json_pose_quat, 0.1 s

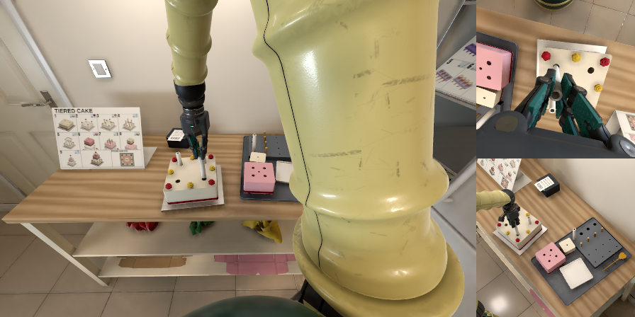R 624 -266 228, 0 0 -100, 66 75 0, 12. Base. Head -37 38. Camera 119 -53 616, 62 -48 -62, -61 -80 0
{"arm": {"position": [0.624, -0.266, 0.228], "rotation": [0.000, 0.350, 0.937, 0.001], "gripper": 0.012}, "base": [0.000, 0.000, 0.000], "head": [-0.651, 0.668]}

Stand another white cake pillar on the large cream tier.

{"arm": {"position": [0.623, -0.264, 0.221], "gripper": 0.000}, "head": [-0.649, 0.668]}
